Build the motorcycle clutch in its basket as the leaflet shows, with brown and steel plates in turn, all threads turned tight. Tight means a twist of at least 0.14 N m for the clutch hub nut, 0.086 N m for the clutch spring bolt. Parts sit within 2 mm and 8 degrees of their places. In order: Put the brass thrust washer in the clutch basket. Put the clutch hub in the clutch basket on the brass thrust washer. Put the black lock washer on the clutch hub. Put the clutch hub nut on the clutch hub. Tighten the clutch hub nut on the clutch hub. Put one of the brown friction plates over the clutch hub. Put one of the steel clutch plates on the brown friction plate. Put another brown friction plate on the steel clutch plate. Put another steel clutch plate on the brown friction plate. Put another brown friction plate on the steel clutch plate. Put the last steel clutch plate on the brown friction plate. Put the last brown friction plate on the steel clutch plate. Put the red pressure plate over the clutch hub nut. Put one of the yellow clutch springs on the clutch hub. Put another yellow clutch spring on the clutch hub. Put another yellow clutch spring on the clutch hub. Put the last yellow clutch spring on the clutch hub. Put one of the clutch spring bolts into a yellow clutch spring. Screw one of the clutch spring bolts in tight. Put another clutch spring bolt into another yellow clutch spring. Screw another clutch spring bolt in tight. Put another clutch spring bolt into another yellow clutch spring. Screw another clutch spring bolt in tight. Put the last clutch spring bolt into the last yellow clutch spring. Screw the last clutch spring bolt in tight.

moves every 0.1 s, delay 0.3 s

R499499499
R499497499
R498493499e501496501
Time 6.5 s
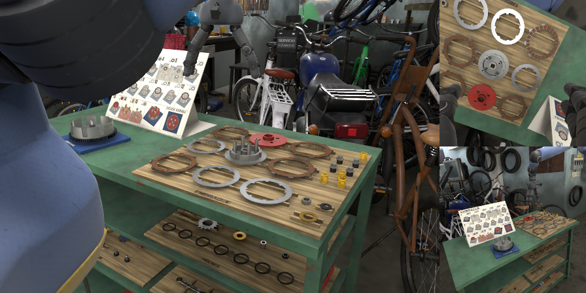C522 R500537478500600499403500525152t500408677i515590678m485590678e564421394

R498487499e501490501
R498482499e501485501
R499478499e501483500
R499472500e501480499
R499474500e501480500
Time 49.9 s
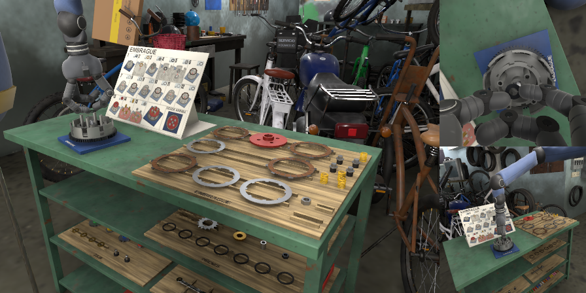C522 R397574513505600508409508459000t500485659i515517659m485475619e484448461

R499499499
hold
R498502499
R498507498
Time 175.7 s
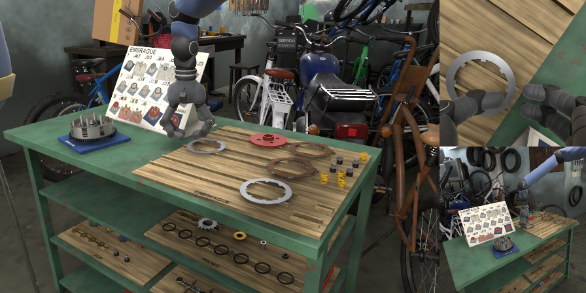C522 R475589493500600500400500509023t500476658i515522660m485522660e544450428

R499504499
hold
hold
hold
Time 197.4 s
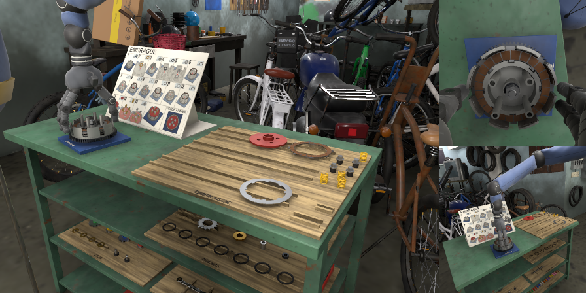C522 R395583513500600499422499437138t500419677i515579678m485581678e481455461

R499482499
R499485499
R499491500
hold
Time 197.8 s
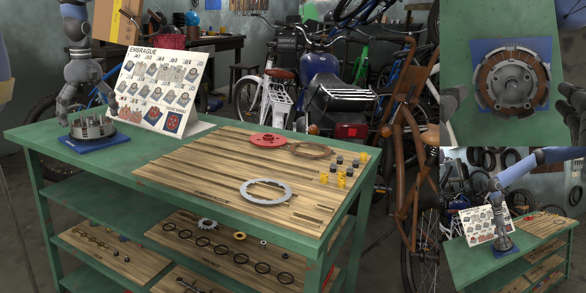C522 R395577513500600500422499437139t500419676i515580678m485581678e482451461

R498499499
hold
hold
hold
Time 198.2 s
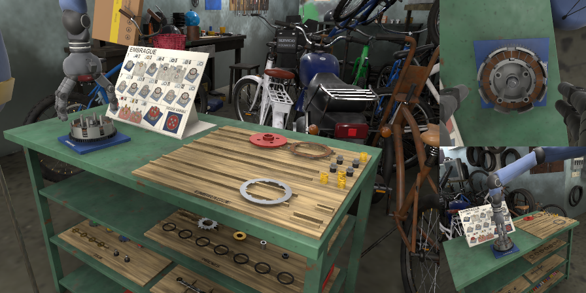C522 R396573513499600499422499437139t500419676i515580678m485581678e483449461

R509499492500501500500t500509500i500492500m500491500
R519500485500502500500t500512500i500488500m500487500
R530502477500505500500t500511500i500488500m500487500
R537503471500508500500t500507500i500488500m500487500e542503486
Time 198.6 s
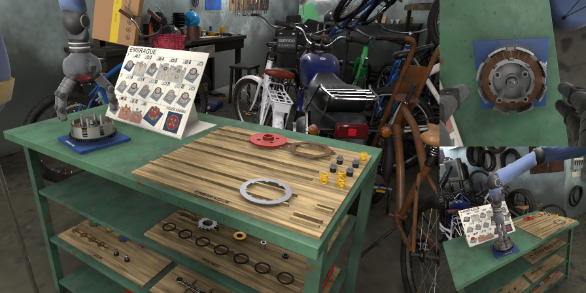C522 R395573512500600499422499437139t500419676i515580678m485580678e483449461

R545503465500511500500t500504500i500488500m500487500e548502483
R549502462500512500500t500504500i500488500m500487500e553503478
R551503459499512500500t500506500i500488500m500487500e555505474
R552504459499512500500t500508500i500488500m500487497e554506471
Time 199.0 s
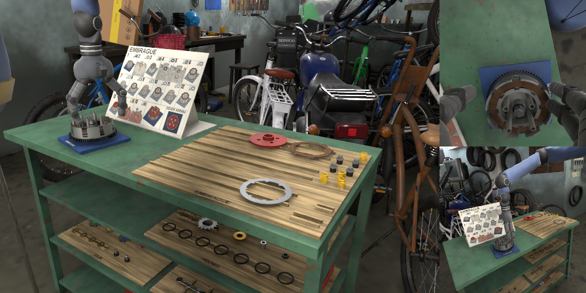C522 R409574502500600500417500444110t500432676i515564678m485563678e497449457

R552504460499513500500t500510500i500488495m500488492e555505467
R552503460499513500500t500510500i500488489m500487485e552505465
R552504459499513499500t500509500i500487483m500488486e550505463
R552503460499513499500t500510497i500489487m500489490e549503460
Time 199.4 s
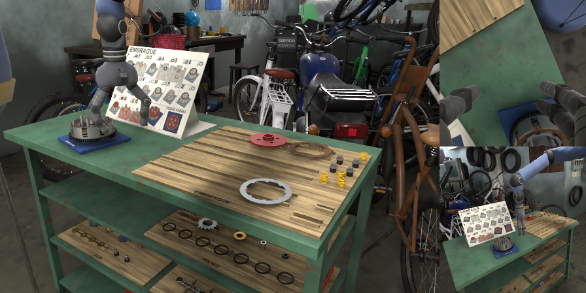C522 R431576486499600500408500460086t500439676i515550678m485547676e520450446

R552504460499512500500t500512490i500489493m500489496e548504456
R552503460499512500500t500512486i500490498m500494499e548503452
R551504460500513500500t500512486i500494500m500495500e546502449
R551505459500513500500t500510491i500495500m500495500e543503446
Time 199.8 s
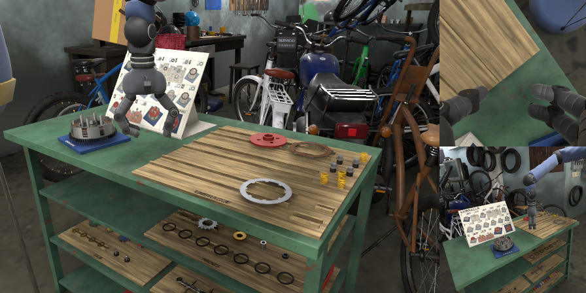C522 R454578469500600500402500478058t500452675i515533661m485531660e542451430

R552504459499513499500t500508496i500496500e542502443
R552504460499512499500t500506499e540501440
R552506460500512499500t500505500e536503437
R550507461500512500500t500506500e533504434
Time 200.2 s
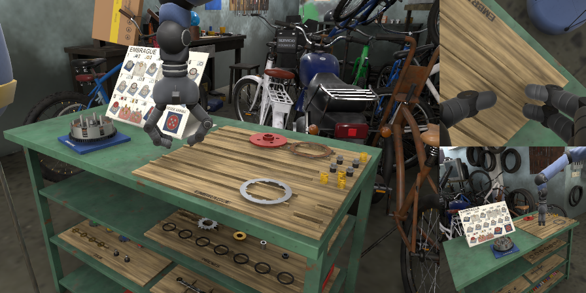C522 R476580452499600501400499496034t500467659i515525660m485524660e561452409

R546507464500511500500t500503499i500499499m500499499e527502438
R540508469499508500500t500503500i500499500m500500501e522500446
R532508474499504499500t500501499i500498499m500498499
R525509480t500503499i500497499m500497499
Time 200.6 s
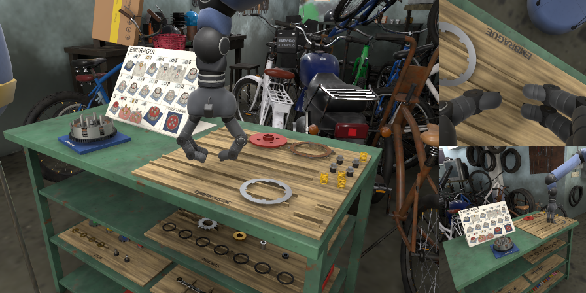C522 R498583436499600501401499514025t500474659i515522660m485522660e577453383

R516508487t500501500i500501500m500501500
R509508492t500500501
R503504496i500502501m500502501
hold
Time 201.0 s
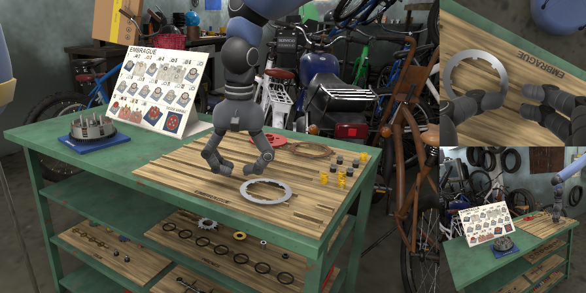C522 R511587426500600500402500519021t500477657i515520659m485520659e583453364

R499499500
hold
hold
hold
R499498500
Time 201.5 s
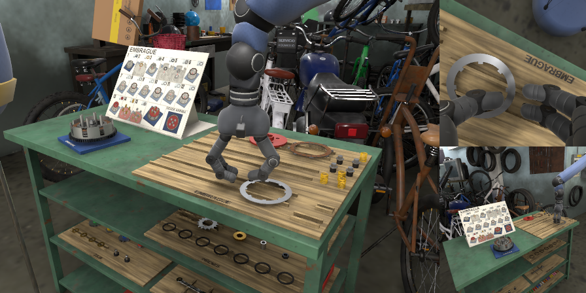C522 R512589425500600500402500519023t500476659i515522660m485522660e584454361

hold
R498498500
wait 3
R500507499e502509495
R501515498e502512495
